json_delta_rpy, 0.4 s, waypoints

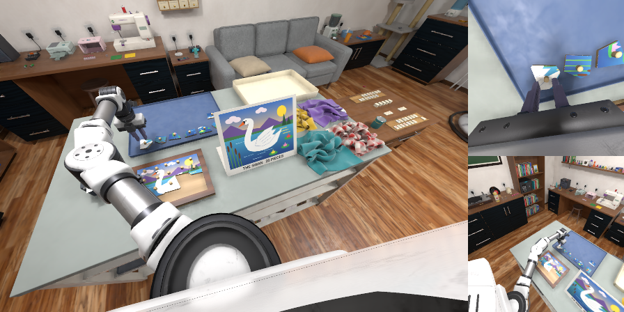R 858 317 56, 0 0 -100, 6 -100 0, 25. Base. Camera 242 -16 612, 59 -13 -80, -21 -98 0

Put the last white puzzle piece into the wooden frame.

{"arm": {"position": {"x": 0.0, "y": -0.2, "z": -28.5}, "grip": 0.00}, "base": {"forward": -0.1, "left": 0.1, "turn_left": 0.0}}
